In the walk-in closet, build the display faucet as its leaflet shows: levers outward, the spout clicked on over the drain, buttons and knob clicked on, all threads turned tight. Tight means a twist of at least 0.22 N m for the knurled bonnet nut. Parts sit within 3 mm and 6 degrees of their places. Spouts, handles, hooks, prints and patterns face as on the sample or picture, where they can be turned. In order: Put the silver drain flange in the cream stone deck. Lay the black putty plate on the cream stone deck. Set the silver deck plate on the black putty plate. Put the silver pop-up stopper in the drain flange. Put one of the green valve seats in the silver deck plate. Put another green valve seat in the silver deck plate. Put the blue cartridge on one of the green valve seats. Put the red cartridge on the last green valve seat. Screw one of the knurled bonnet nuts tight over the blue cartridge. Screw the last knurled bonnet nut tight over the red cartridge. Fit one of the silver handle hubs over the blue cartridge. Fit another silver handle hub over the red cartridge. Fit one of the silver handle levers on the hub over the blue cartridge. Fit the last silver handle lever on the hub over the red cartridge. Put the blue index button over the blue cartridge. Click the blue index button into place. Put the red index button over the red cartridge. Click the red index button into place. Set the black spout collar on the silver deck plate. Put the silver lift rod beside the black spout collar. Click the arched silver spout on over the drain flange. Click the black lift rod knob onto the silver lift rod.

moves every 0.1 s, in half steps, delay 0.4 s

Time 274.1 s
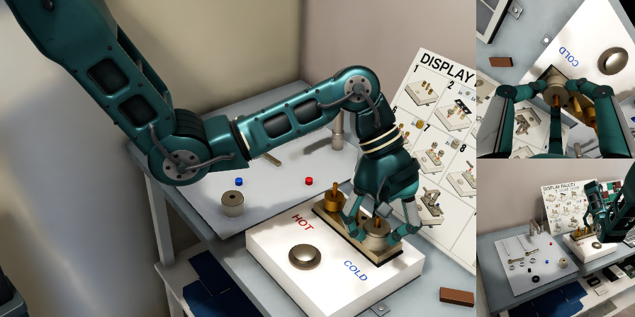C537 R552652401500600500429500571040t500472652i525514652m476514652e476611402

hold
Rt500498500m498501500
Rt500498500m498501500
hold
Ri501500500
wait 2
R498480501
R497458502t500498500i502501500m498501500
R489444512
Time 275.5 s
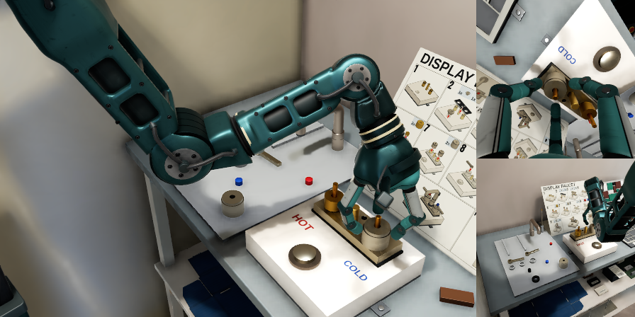C537 R551647402500600500429500571052t500466652i530517652m470517652e477610402

R417494566501496497500
R416502565501496497500
R413506561502496499500
R411512558504496499500
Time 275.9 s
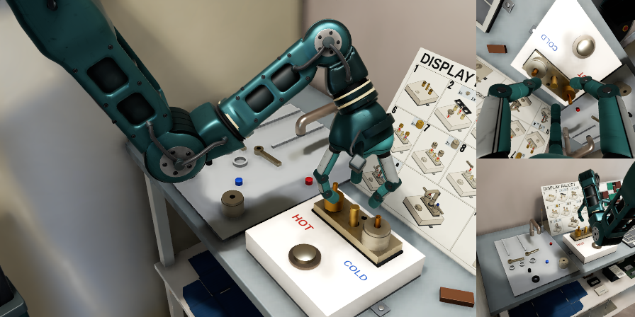C537 R541638411501600500428501569055t500465652i531518652m469518652e473611405

R410516556
R410522552503496501500
R409530547501496502500
R413544542501496502500
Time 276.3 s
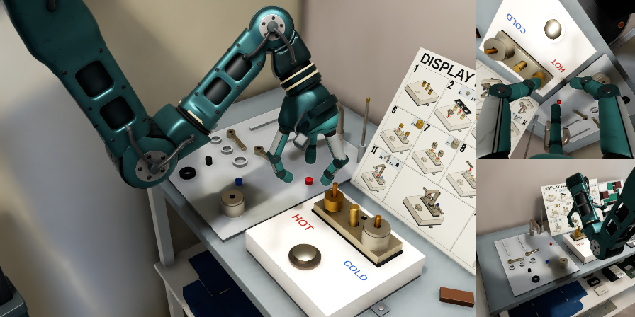C537 R523638425504600501426502567055t500465652i531518652m469518652e461615407

R420556535501496502500
R438570526501496504500
R457576518499498506500
R478568510497498507500
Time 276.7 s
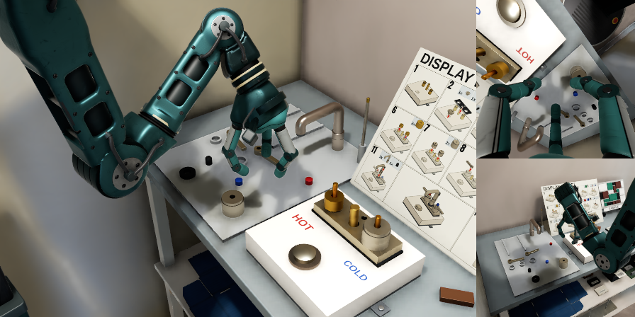C537 R505642435504600502424502565055t500465652i531518652m469518652e450618404

R492554505
R499532503499498503500
hold
hold
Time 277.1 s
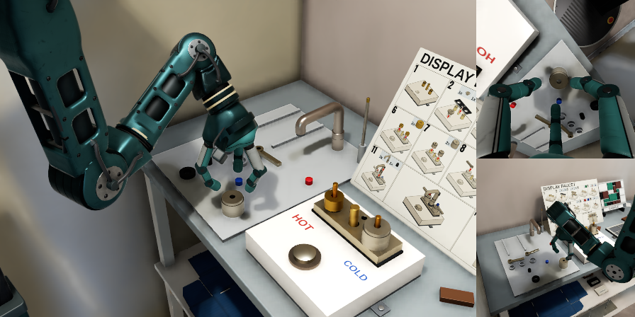C537 R493656440502600501423501564055t500465652i531518652m469518652e443619399

hold
hold
R500516500
R500530500
